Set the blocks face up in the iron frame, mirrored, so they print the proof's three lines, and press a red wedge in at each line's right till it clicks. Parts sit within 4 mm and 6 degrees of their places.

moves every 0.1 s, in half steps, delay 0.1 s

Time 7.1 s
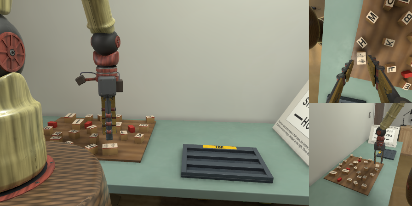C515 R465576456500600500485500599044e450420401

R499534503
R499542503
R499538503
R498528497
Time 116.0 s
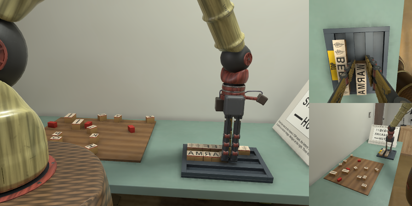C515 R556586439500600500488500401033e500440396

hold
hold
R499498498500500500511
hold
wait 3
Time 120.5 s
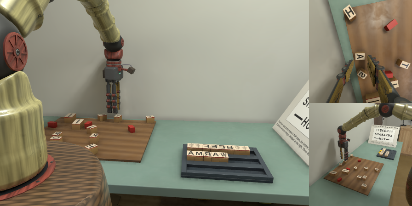C515 R458579541499600500474500404044e448463446

R501526497
R501528497
R500524496
R498514497
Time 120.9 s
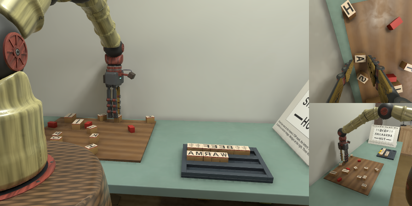C515 R458585541499600500474500404044e448467448

R499504498
hold
hold
R499496498500500500480
hold
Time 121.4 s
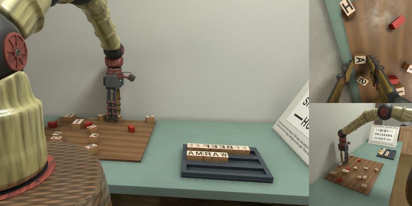C515 R458587541499600500474500404044e448468448

hold
hold
hold
hold
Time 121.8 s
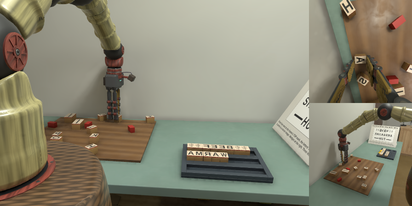C515 R458587541499600500474500404034e448468448

hold
hold
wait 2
R498486497
R498472497
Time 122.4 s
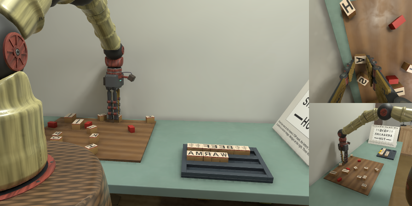C515 R458587541499600500474500404033e448468448

R500452496
R505442493499504498500
R524450474499520498500
R545468453500538500500
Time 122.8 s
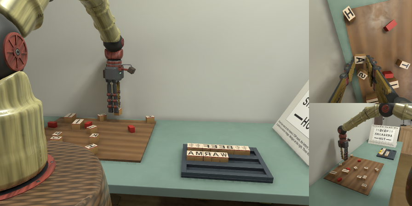C515 R458579541500600500473500404033e448463446

R570482429500558500500
R589490411500572500500
R598496402498580501500
R599496399497582499500
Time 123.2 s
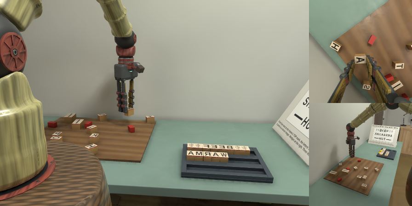C515 R475575525499600501432501427033e455451437

R599496399497582499500
R597496400497582499500
R598496402497582499500
R598496402499582498500
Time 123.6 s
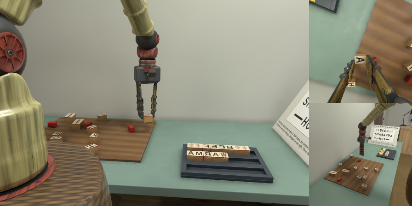C515 R494575506499600501404499473033e466442426

R597496400499582498500
R597494400497582499500
R598496402497582499500
R600498401496582498500
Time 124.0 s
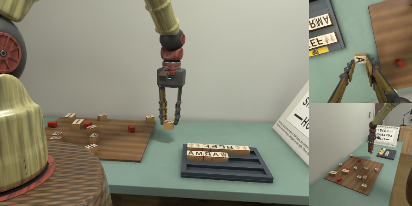C515 R518575482499600501409499541033e476437415

R598496402496582498500
R598496402497582499500
R598500402499580498500
R596502403499580498500
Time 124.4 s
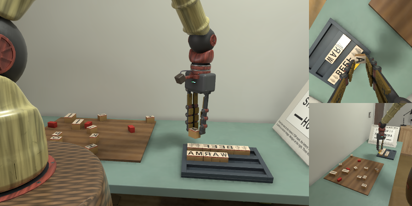C515 R536575464499600500443499582033e486435404

R588506409499574498500
R579508422497566499500
R560510440496550498500
R542508457498536497500
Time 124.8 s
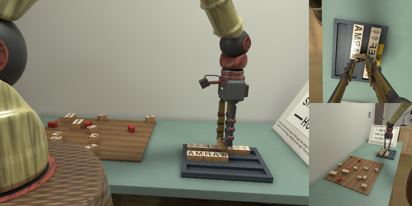C515 R558577443499600500499500600033e497436395

R523504475499520498500
R509498488500508500500
hold
hold
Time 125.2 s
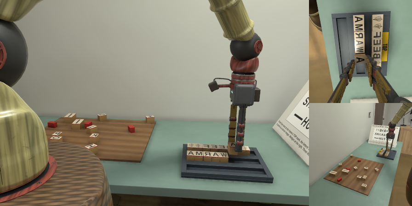C515 R562578438500600500512500599033e500438393

R499498498
hold
R499496498500502500500
hold
R498502497
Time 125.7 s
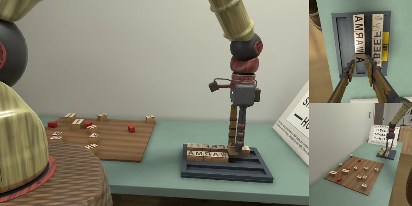C515 R562579438500600500513500599033e500438393

R498512497
R498520497
R499522498
R499520498
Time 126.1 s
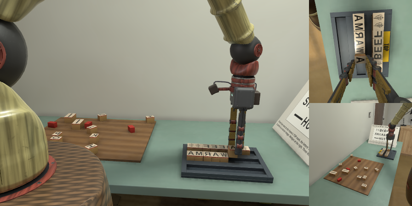C515 R562581438500600500513500599033e501439394

R497516499
R496514498
R496510498
R496504498
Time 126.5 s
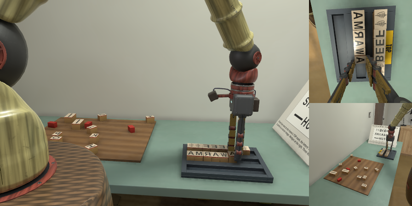C515 R562586438500600500513500599033e503442395

hold
hold
R499498498500500500511
hold
hold
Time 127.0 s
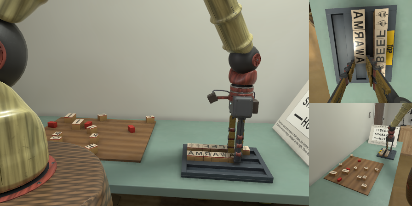C515 R562587438500600500513500599033e503442395

hold
Re507496508
hold
R498490497
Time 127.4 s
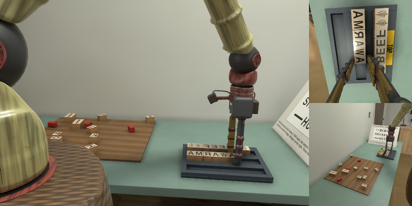C515 R562587438500600500513500599044e503442395

R496480498
R495462503500498500500
R491446512500492500500
R476446535502480499500
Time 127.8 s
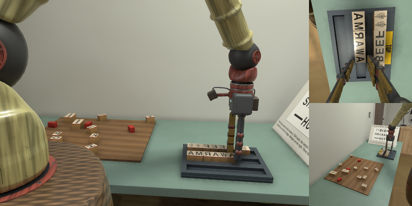C515 R562584438500600500512500599044e502440395

R454460564500462500500
R437478587500448500500
R429490601500440500500
R427496605500436500500
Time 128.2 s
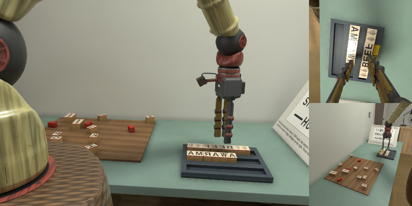C515 R553575451500600500487500599044e495436399

R424498604501436502500
R426496603501436502500
R426496603503436501500
R426496608503436501500
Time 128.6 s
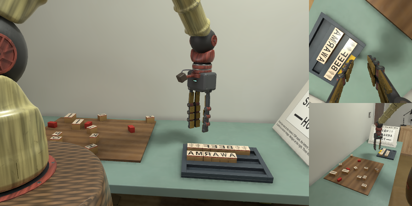C515 R538575474500600499443501582044e487439411

R426496608501436502500
R425496606501436502500
R425498606503436501500
R425498606503436501500
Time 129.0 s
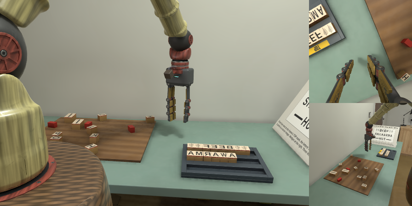C515 R524575495500600499414501551044e480445423

R427500605503436501500
R430504598503438501500
R435508591503444501500
R446510575503454501500
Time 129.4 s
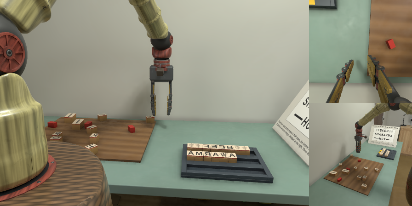C515 R506576521500600499400500500044e472455436

R460508555503466501500
R475504533503480501500
R486500515503490501500
hold
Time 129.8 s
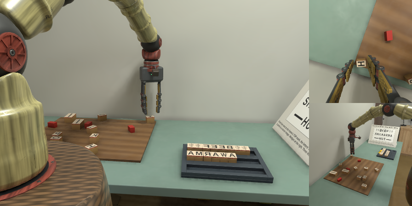C515 R497579534500600499404500474044e468464443

R497496499
hold
hold
R499508498
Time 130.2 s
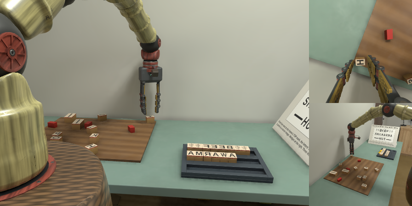C515 R497579535500600500404500472044e467465443

R501522497
R500530496
R498528497500498500500
R498520497
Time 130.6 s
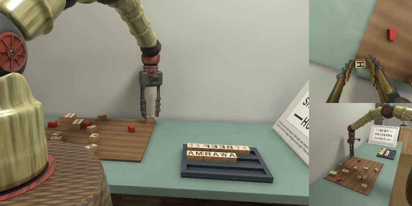C515 R497584535500600500404500472044e468468444

R498508497
R498500497
hold
hold
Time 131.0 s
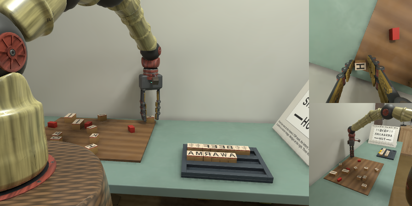C515 R497587535500600500404500471044e468470445

R499496498500500500480
hold
hold
hold
hold
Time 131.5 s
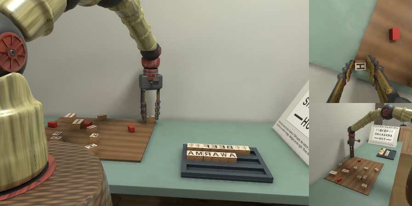C515 R497587535500600500404500471038e468470445

hold
hold
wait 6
R498494497
hold
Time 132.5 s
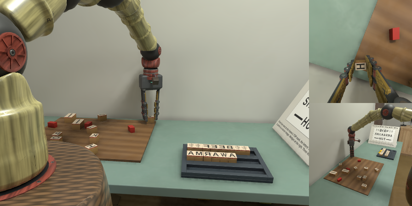C515 R497587535500600500404500471033e468470445

hold
hold
R498486497
R498472497
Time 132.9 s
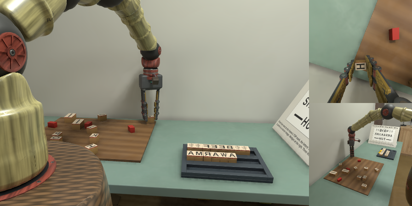C515 R497587535500600500404500471033e468470445

R500452496
R504442491
R517450474500492500500
R532466451500484500500
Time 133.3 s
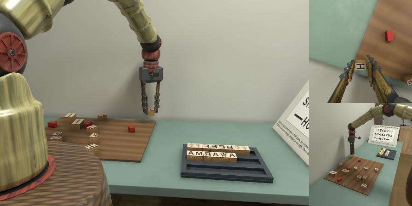C515 R498577534500600500404500471033e468464443

R553484423500476500500
R568490405500468500500
R574494397498466501500
R573494395498466501500
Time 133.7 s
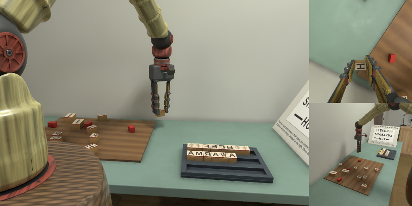C515 R510575517500600501412500452033e473453434

R573496395499464498500
R573496395499464498500
R573496395497464499500
R573496395497466499500
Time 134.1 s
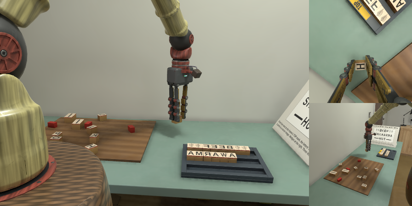C515 R526575495500600501428500431033e481445422

R574496397500466500500
R574496397500464500500
R575496394499464498500
R574496397499466498500
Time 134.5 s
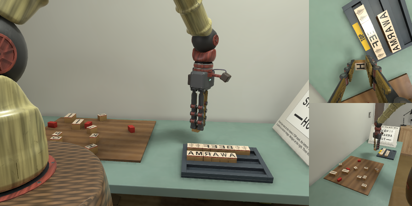C515 R543575472499600501448500414033e489440411

R573500395499466498500
R573502398499466498500
R568506405499468498500
R559508418499472498500
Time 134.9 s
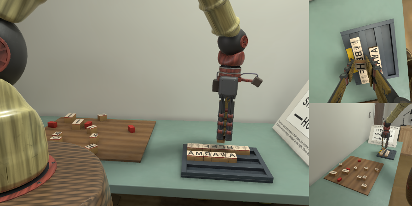C515 R558576450499600501472501404033e497438400

R545508434497478499500
R531506454497484499500
R517504474499490498500
R506500487
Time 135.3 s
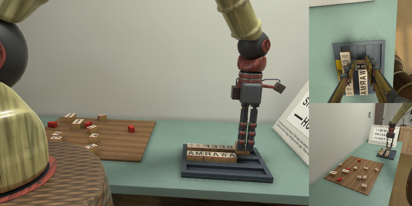C515 R567578438499600500485500401033e503439393

hold
R499496498
hold
hold
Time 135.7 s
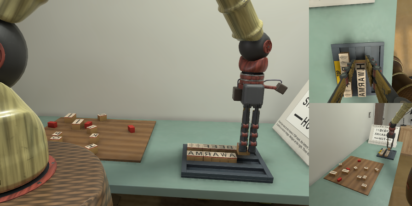C515 R568578437500600500487500401033e503439393

hold
hold
R498506497500498500500
R498518497
R499524498
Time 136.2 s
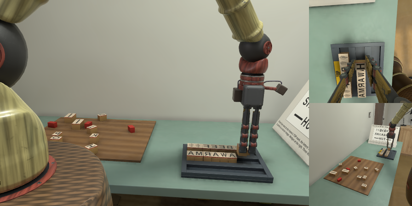C515 R568580437500600499488499401033e504440393

R499522498
R496520498
R496516498
R496510498
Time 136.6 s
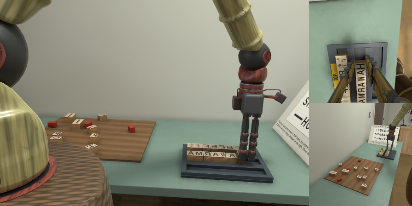C515 R568585437500600499488499401033e506443394

R496508498
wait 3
R499496498500500500511
hold
hold
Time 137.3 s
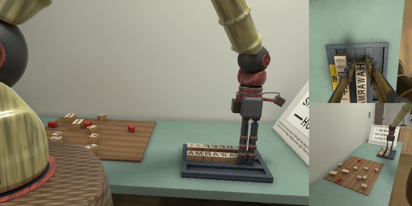C515 R568587437500600500488500401033e506444395

hold
hold
hold
hold
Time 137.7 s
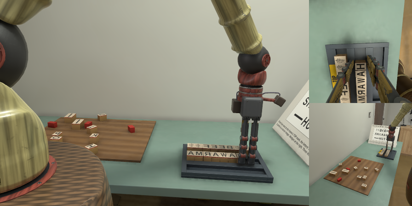C515 R568587437500600500488500401044e506444395

hold
R498490497
R498480497
R494464501
R485446511500502500500
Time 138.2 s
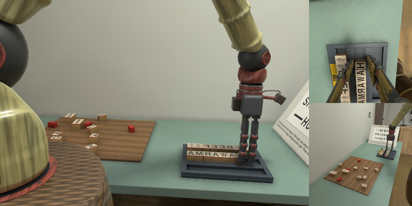C515 R568585437500600500488500401044e506443394

R465444527500506500500
R437458551500512500500
R414478566500516500500
R403490579500518500500
